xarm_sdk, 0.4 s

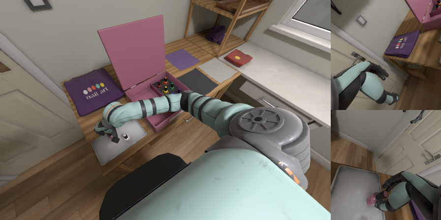R 401 72 68, 0 -1 -100, 58 82 -1, 33, tips 12 17 105, 18 63 106, 3 62 105. L 439 362 243, 0 0 -100, -97 26 0, 46, tips 13 -9 105, 17 -69 106, 4 -68 106. Base. Head -32 52. Camera 111 -38 591, 43 -32 -84, -52 -85 6
right.set_servo_cartesian([401.4, 71.8, 67.7, -179.6, 0.1, 144.8])
right.set_gripper_position(353)
right.move_thumb(12.3, 16.6, 104.7)
right.move_index(18.0, 62.8, 105.6)
right.move_middle(2.9, 62.5, 105.3)
left.set_servo_cartesian([438.5, 361.9, 242.9, 179.8, 0.0, -105.1])
left.set_gripper_position(490)
left.move_thumb(13.0, -9.5, 104.7)
left.move_index(17.5, -68.7, 105.6)
left.move_middle(3.6, -68.4, 105.5)
base.move(0.0, 0.0, 0.0)
head.move(-31.8, 52.2)

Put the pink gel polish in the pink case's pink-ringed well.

right.set_servo_cartesian([401.0, 71.9, 67.0, -179.7, 0.1, 144.8])
right.set_gripper_position(245)
right.move_thumb(12.4, 22.6, 104.7)
right.move_index(18.0, 56.8, 105.6)
right.move_middle(3.9, 57.5, 105.3)
left.set_servo_cartesian([438.4, 361.7, 243.0, 179.8, 0.0, -105.1])
left.set_gripper_position(483)
left.move_thumb(12.3, -9.8, 104.6)
left.move_index(17.2, -68.3, 105.7)
left.move_middle(3.7, -68.5, 105.5)
